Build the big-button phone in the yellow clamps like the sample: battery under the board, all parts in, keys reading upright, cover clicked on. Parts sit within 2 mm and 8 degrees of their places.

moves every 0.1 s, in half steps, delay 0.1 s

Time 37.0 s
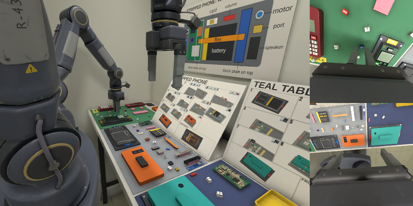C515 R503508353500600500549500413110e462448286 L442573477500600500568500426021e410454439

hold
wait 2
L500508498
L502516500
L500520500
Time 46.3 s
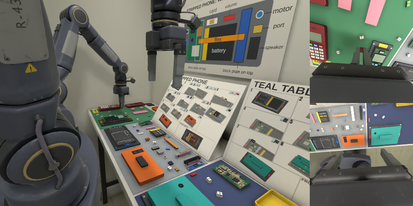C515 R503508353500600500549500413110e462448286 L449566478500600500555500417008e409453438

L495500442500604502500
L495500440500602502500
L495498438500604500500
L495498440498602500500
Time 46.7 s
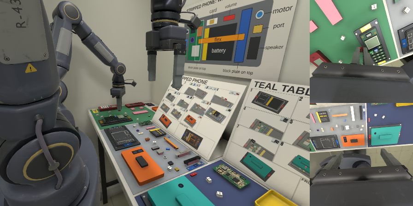C515 R503508353500600500549500413110e462448286 L449566466500600501483501401008e403451435

L495502442498600500500
L496506448500592500500
L497512460500568500500
L496516474500544500500
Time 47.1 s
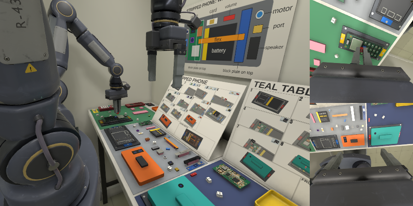C515 R503508353500600500549500413110e462448286 L448566455500600500424500435008e399450433

L497512488500520500500
hold
hold
hold
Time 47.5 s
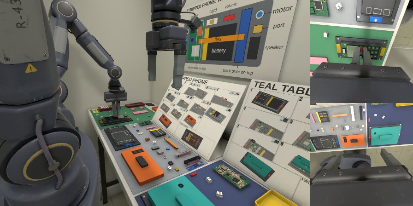C515 R503508353500600500549500413110e462448286 L448569451500600500413500451008e400450434

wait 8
L500504498
L500510498
L498514500
L498512500
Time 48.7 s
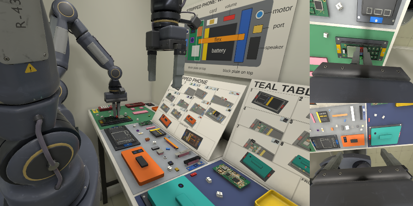C515 R503508353500600500549500413110e462448286 L448570451500600500413500451008e401451435

hold
hold
hold
L498500498500500500506
hold
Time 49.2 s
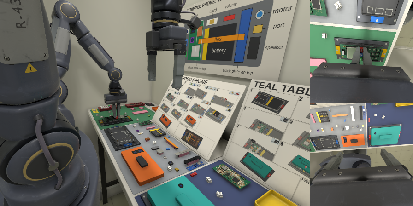C515 R503508353500600500549500413110e462448286 L448572451500600500413500451008e402451435

hold
hold
hold
hold
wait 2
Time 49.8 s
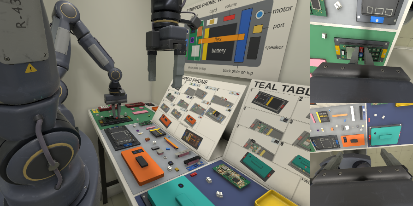C515 R503508353500600500549500413110e462448286 L448572451500600500413500451014e402451436

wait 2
L508488501500502498500
L525478506500506498503
L560480517500516500500
L590494525500526500500
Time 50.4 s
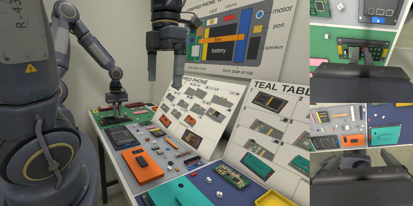C515 R503508353500600500549500413110e462448286 L451569453500600500411500454014e404452436

L611502531500530500500
L605506529500528500500
L576514520500520500500
L539522509500512500500
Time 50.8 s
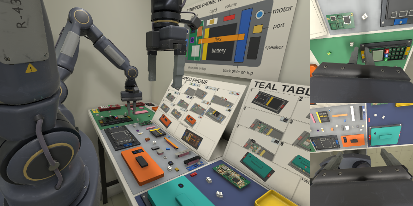C515 R504508353500600500549500413110e462448286 L470569458500600500404500470017e416457442

L514516503
hold
L498500500502500498500
hold
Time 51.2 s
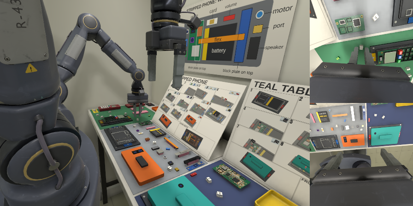C515 R503508353500600500549500413110e462448286 L476573460499600500403499476017e421460444

hold
hold
L498508498
L500516498
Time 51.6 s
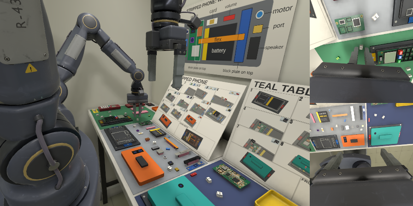C515 R503508353500600500549500413110e462448286 L476573460500600500403500476017e421460444

L500520498
L498518500
L498512498
hold
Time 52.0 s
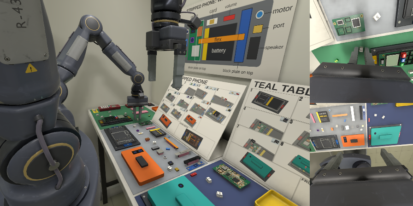C515 R503508353500600500549500413110e462448286 L476577460500600500403500476017e423461445

hold
L498498500500500500490
hold
hold
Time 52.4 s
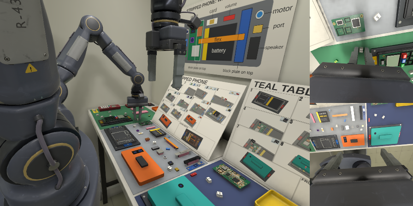C515 R503508353500600500549500413110e462448286 L476577460500600500403500476017e423462445

hold
hold
hold
L498480498
L494462499
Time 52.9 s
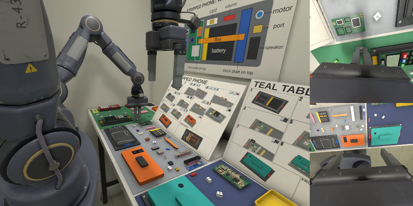C515 R503508353500600500549500413110e462448286 L476577460500600500403500476009e423462445

L468444497500494500500
L435442495500486500500
L403458494500478500500
L383484492500476500500
